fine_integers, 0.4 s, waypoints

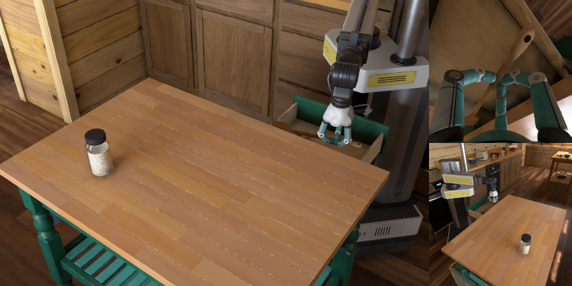R 272 419 866, 0 0 -100, 55 84 0, 4, tips 0 -17 131, 5 5 132, -5 5 132. Camera 799 1568 1791, -10 -79 -60, -99 14 -2
27180,41933,86557,-8960,-30097,16,440,0,-1667,13127,548,452,13178,-502,461,13162

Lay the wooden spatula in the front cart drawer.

27174,41928,81776,-8963,-30105,23,1075,0,180,11789,-1633,-904,10775,1642,-912,10760
